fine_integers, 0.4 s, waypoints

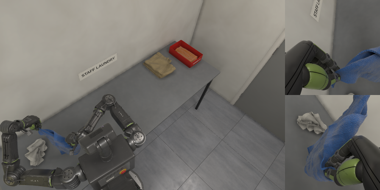R 268 145 313, 1 0 -100, 82 58 1, 0, tips 15 38 125, 21 52 126, 6 53 126, -13 47 122, -28 49 109. L 435 286 433, 1 0 -100, -59 81 0, 0, tips 16 -39 125, 21 -55 126, 3 -51 127, -13 -47 122, -28 -49 109. Base. Camera -369 81 1599, 47 -35 -81, -54 -84 5
26824,14470,31304,14445,27838,126,0,1511,3806,12485,2119,5178,12604,563,5280,12581,-1289,4656,12192,-2778,4929,10938,43496,28556,43279,-9638,29750,-9,0,1566,-3889,12509,2150,-5462,12649,281,-5108,12663,-1290,-4738,12166,-2760,-4867,10919,0,0,0

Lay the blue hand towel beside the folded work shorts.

26897,14122,31294,14347,27927,118,0,1945,7246,10796,1896,3040,11596,506,4197,11986,-1289,4655,12192,-2778,4929,10938,43618,28243,43367,-9739,29769,-4,0,1941,-7329,10753,1927,-3354,11700,465,-3969,12050,-1290,-4732,12167,-2753,-4864,10920,1213,-4829,-182
